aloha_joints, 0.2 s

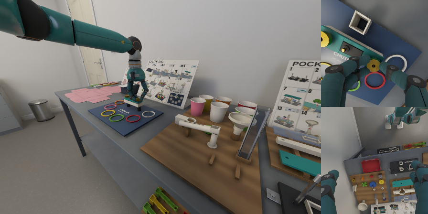R joints 99 104 -54 124 124 -106 -39, 285 -332 370, 0 0 -100, 0 100 0, 126, tips 0 -75 146, 12 74 147, -12 74 147. L joints 51 81 -47 77 -91 82 -49, 459 527 86, 1 0 -100, 55 -83 1, 15, tips 0 17 145, 12 -16 147, -12 -15 146. Torso joints 480. Base. Head 46 24. Camera 173 66 269, 64 66 -41, 72 -70 0
[0.889, 1.419, -0.819, 1.346, -1.591, 1.429, -0.862, 0.12, 0.000, 0.017, 0.145, 0.012, -0.016, 0.147, -0.012, -0.015, 0.146, 1.727, 1.807, -0.949, 2.170, 2.172, -1.858, -0.678, 1.00, 0.000, -0.075, 0.146, 0.012, 0.074, 0.147, -0.012, 0.074, 0.147, 0.480, 0.000, 0.000, 0.000, 0.800, 0.419]

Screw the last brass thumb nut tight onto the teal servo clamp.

[0.888, 1.420, -0.819, 1.348, -1.586, 1.428, -1.333, 0.00, 0.000, 0.008, 0.141, 0.012, -0.008, 0.144, -0.012, -0.008, 0.144, 1.727, 1.807, -0.949, 2.171, 2.172, -1.858, -0.678, 1.00, 0.000, -0.075, 0.146, 0.012, 0.074, 0.147, -0.012, 0.074, 0.147, 0.480, 0.000, 0.000, 0.000, 0.800, 0.419]
